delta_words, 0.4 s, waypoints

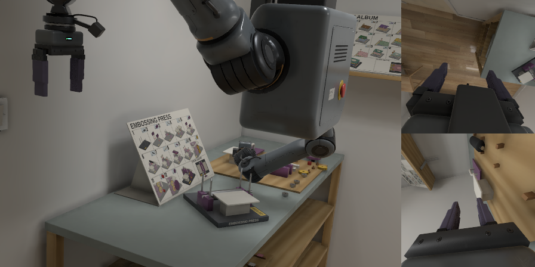R 221 501 1901, 7 9 99, -1 100 -9, 41. L -295 159 1006, 0 100 0, 46 0 89, 94. Base. Camera 1459, 2 23 97, 100 -8 0

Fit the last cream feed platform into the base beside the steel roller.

R right 3 down 33 away 28 tipnear 1 cw 3 L right 0 tipaway 0 B500500500
